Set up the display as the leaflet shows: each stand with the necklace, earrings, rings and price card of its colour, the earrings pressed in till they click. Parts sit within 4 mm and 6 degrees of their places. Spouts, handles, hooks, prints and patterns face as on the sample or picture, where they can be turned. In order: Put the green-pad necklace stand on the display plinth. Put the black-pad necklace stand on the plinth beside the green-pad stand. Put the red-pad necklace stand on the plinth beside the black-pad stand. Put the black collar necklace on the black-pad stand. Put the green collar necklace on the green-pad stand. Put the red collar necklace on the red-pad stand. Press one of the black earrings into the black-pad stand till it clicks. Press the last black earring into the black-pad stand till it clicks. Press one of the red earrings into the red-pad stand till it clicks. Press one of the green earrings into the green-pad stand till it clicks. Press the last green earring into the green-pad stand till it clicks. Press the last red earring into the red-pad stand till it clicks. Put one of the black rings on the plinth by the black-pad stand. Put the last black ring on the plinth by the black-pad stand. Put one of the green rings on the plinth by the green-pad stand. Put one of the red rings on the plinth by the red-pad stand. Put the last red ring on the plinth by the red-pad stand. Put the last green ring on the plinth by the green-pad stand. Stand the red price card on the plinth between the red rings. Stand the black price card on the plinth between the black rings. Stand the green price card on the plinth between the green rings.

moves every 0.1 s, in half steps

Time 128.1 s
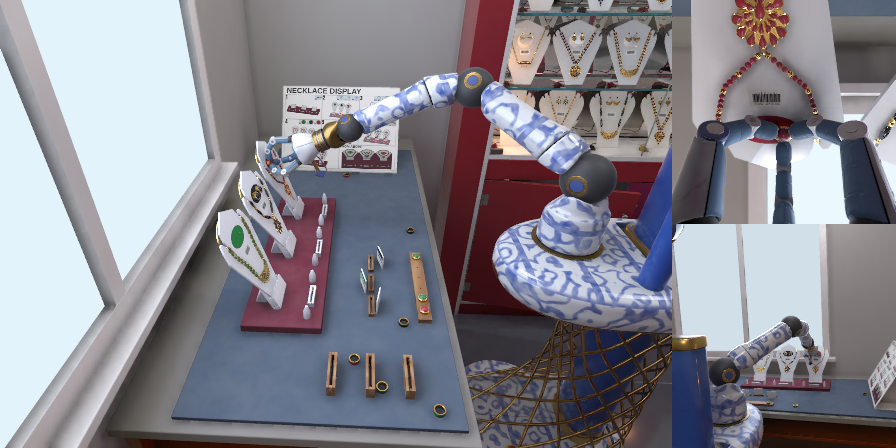C534 R452637533410542506473454415016t500484633i514508633m486508633e585581520

hold
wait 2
Rt500506496i494495496m507495495
R500500500t500499500i499500500m501500500
Ri501500500m499500500
Rt500498500i502501500m498501500
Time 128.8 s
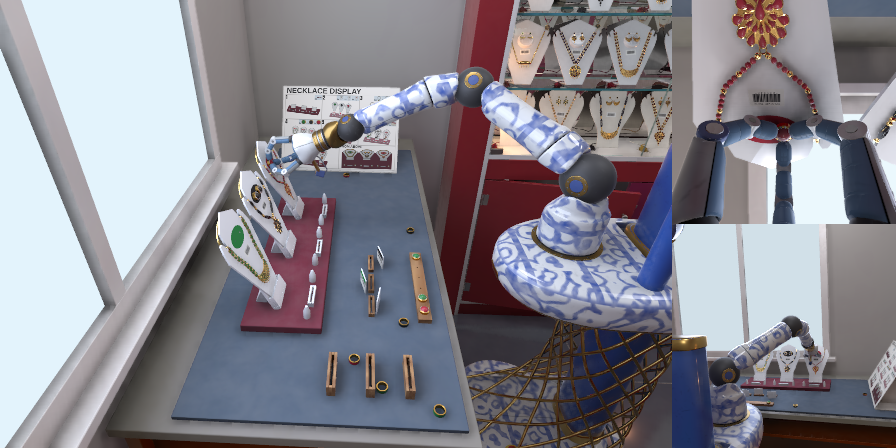C534 R452637533410542505473454415016t500483633i514508633m486508633e585581520

Rt500497500i503502500m497501500
Rt500495500i505503500m495503500
hold
R502498499t500499500i501501500m499501500
R519490498t500497500i503502500m497502500
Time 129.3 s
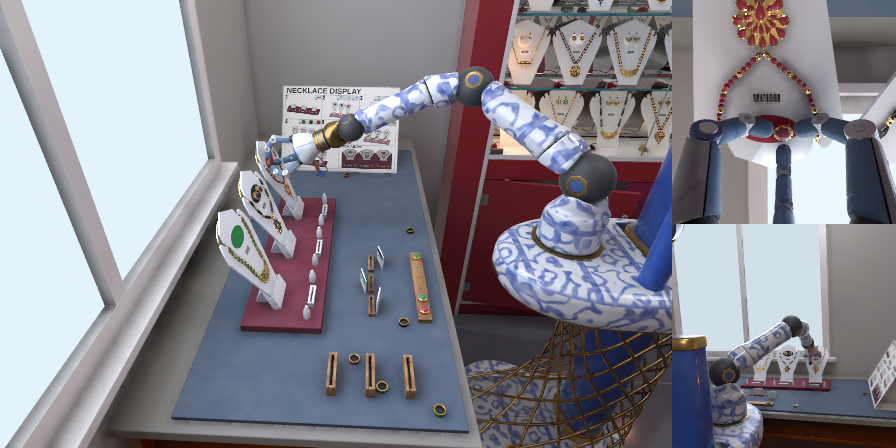C534 R453637533410542505474454415026t500478633i518510633m482510633e585581520

R541484495501500497500
R563490483500500491500m498502499
R577504471499500483500
R582518462498500475500
R583528455498500470500
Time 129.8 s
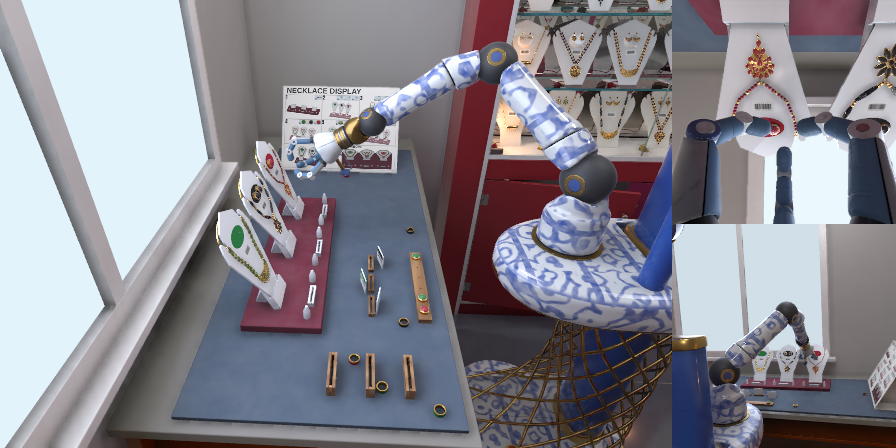C534 R471638526416554506467458415032t500476633i521512633m479512632e595566517

R583532450497500469500i500500499
R585534449497500469500
R586532451497500469500e501440403
R584532452498500466500e496448397
R581528451497500469500e497458403
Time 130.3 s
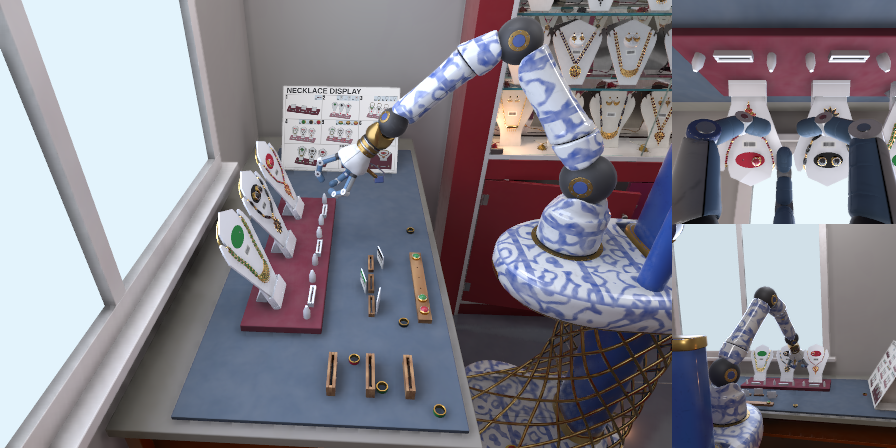C534 R494647513434575504457467416032t500475633i521512632m479512632e598550497

R584532452497502469500e498466411
R584532452497502469500e500474421
R583534450498500466500e502482429
R583534450498500466500e503488437
R583534450498500466500e504490444
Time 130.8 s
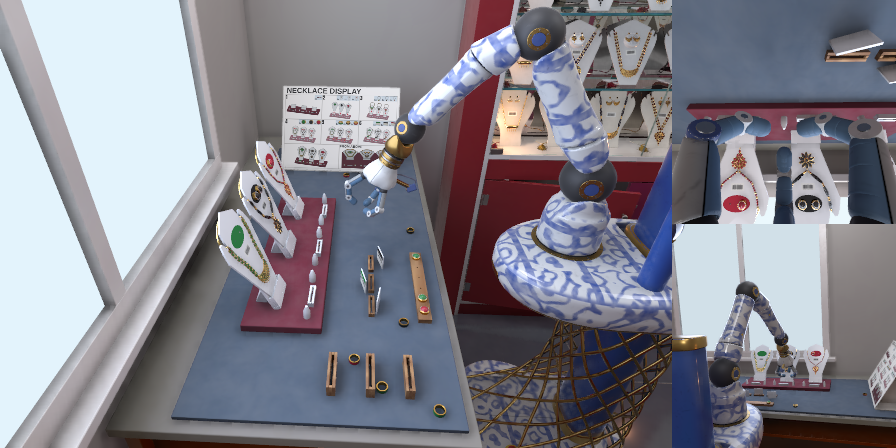C534 R517657500458591503449479417032t500475633i521512632m479512632e599544478

R582534448499500468500e501492452
R582534448497500469500e500494456
R583536450496500467500e498498461
R581534451498500466500
R578532453499500468500
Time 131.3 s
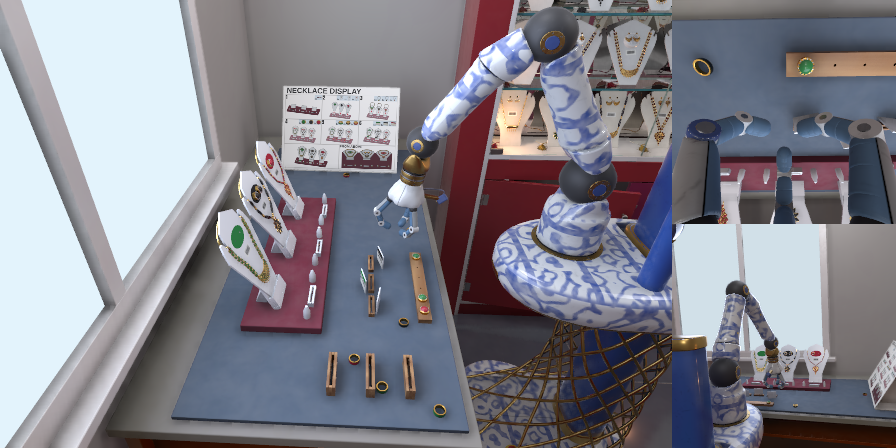C534 R540666487485599501445492417032t500475633i521512632m479512632e600542468

R572530455498500470500
R555524465498500477500
R538516477499500483500
R519508489
hold
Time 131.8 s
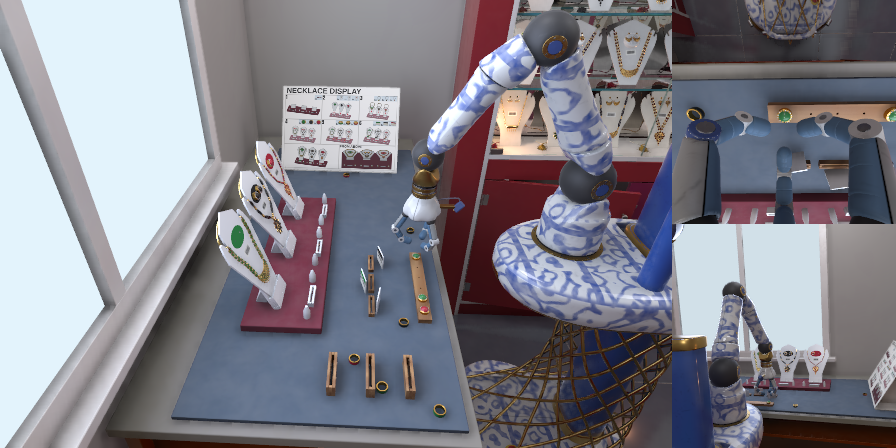C534 R552671480500600500444500417032t500475633i521512632m479512632e598543463

hold
hold
R499516498
R499532498
R498538501
R498536501
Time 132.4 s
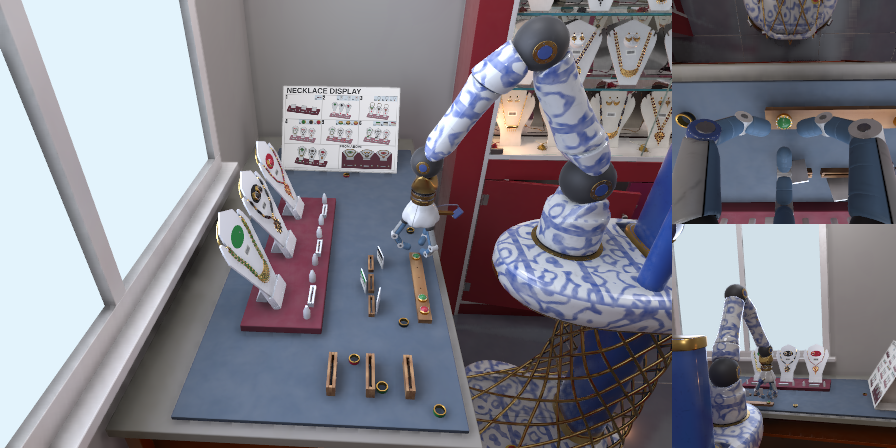C534 R551675480500600500444500417032t500475633i521512632m479512632e594546464

R500532500
R500526500
R500514500
hold
R503500501
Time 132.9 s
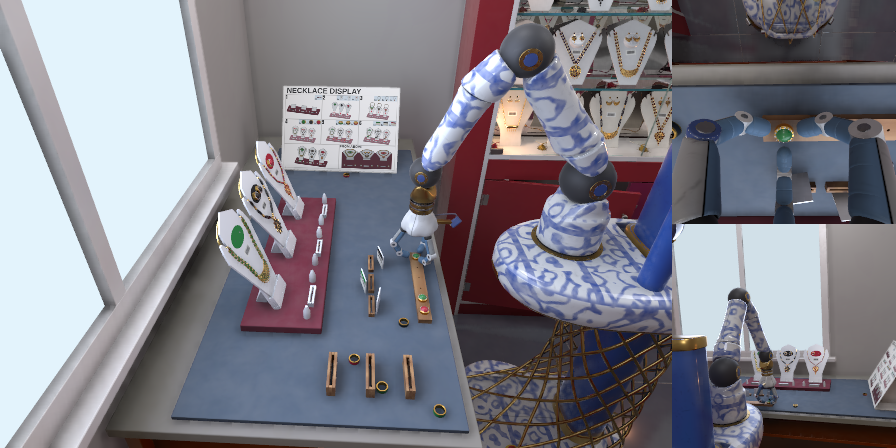C534 R551682480500600500444500417032t500475633i521512632m479512632e589548465

hold
R500500500t500503499i498499500m502499500
Rt500506499i496498500m504497500
Rt500505500
Rt500504500i496498500m504497500
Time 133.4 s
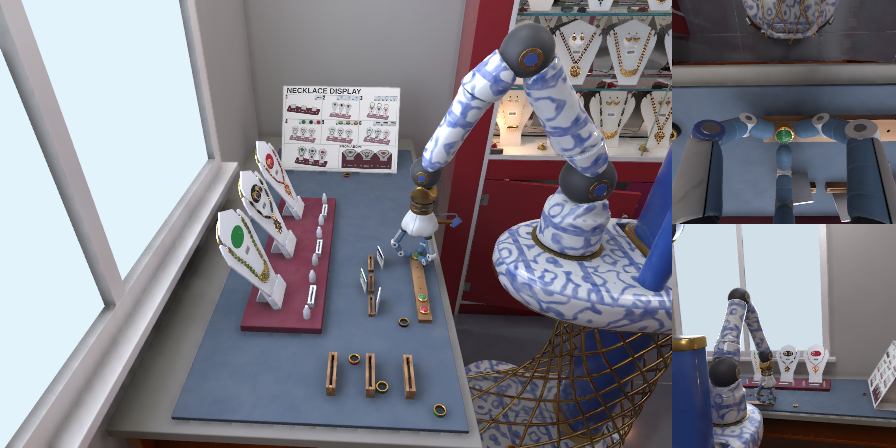C534 R551682480500600500444500417024t500480632i518510632m482510632e589548465

Rt500503500i496498500m504498500
Rt500503500i496498500m504498500
Rt500503500i496498500m504498500
Rt500504500i496498500m504498500
Rt500501499i498498498m503499498
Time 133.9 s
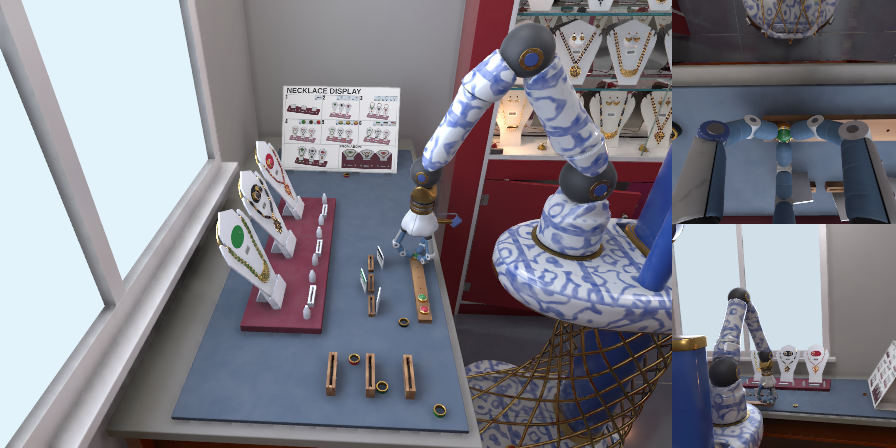C534 R551682480500600500444500417016t500484633i514508633m486508633e589548465

Rt500502497i496497496m504497496
hold
Rt500503498i495497497m504497497
Rt500504498i494497497m505497497
Rt500505497i494497496m506497496
hold
R500498500t500506497i493496495m508496495
R500486500i492495495m508495495
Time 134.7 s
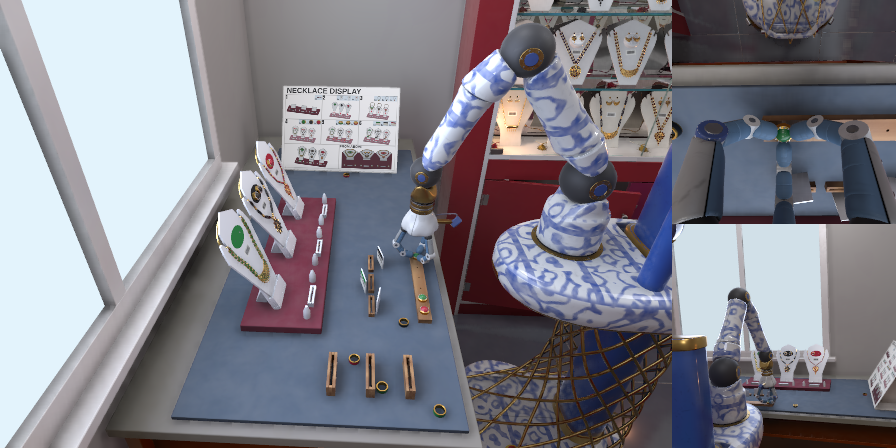C534 R551682480500600500444500417016t500483632i513508632m487508632e589548465

R497470499t500507496i491495494m509495494
R488456497500500504500
R472448491500500509500t500508495i490494493m510494493
R445452480502500519500i489493492m511493492
R420460472501500528500t500509494
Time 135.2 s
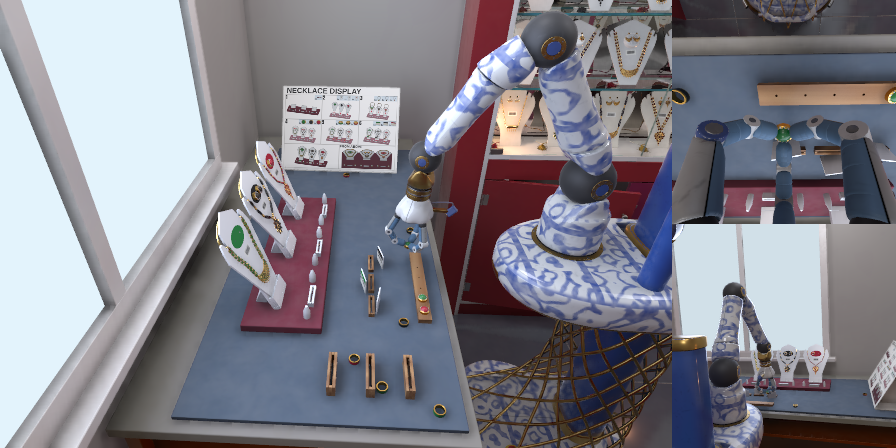C534 R542670477489599501444495417016t500483632i513508632m487508632e597543463

R407464469501498532500t500510494i488493491m512492491
R406464469501500532500
R405464468503500531500
R405464468503500531500
R405464468502500534500
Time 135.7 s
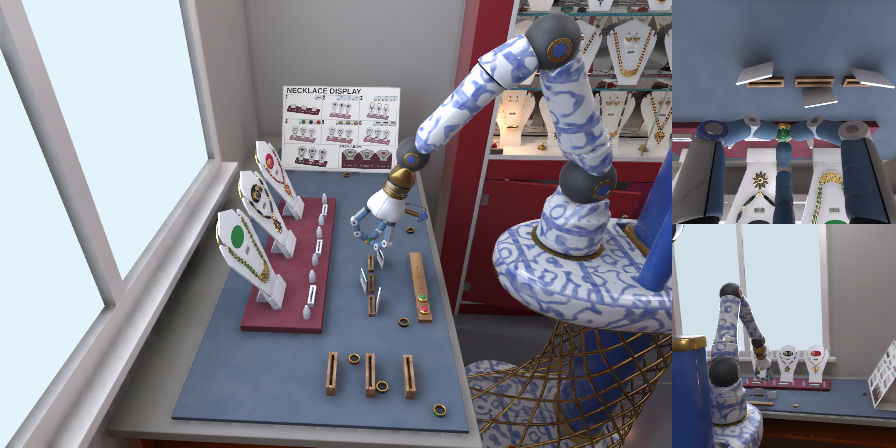C534 R516660468462592502448481417016t500483633i513508632m487508632e597544460

R407464469502500534500
R407466469501500532500
R405466468501500532500
R406466469504500533500
R405464468504498533500
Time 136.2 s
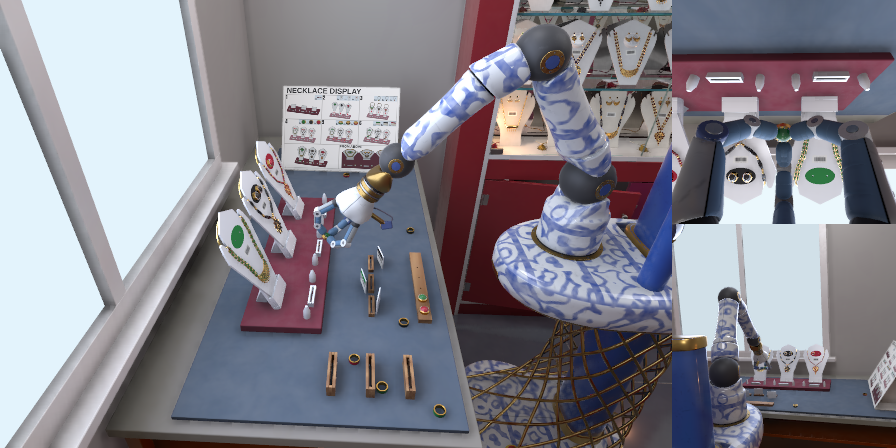C534 R493651460439579504455469416016t500483633i513508632m487508632e592547455

R405464468502500534500
R406466469501500532500
R406466469503500531500
R406466469504500533500e461538482
R410468470502500534500e459540487
